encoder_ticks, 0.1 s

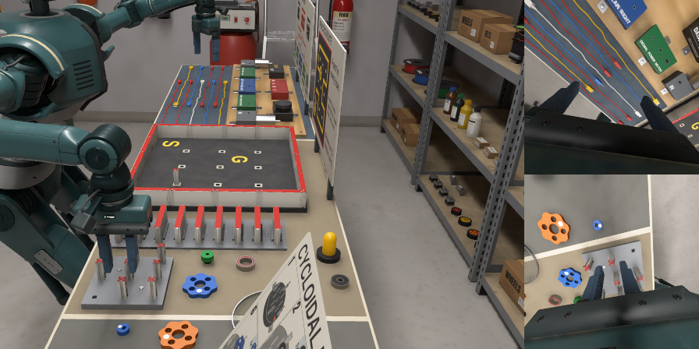R joints 66 99 -68 91 -86 87 -97, 323 -592 931, 1 1 -100, -100 1 -1, 29. L joints 101 81 -81 103 -84 109 -122, 386 438 1038, 0 0 -100, 57 -82 0, 110. Torso joints 357. Base. Camera 532 -1289 1448, 3 89 -45, 100 -2 3
2797,3171,1270,3086,1070,3041,949,29,3192,2965,1127,3217,1094,3285,664,110,357,0,0,2048

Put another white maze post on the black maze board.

2791,3171,1264,3082,1067,3030,945,29,3192,2965,1127,3217,1094,3285,664,110,357,0,0,2048
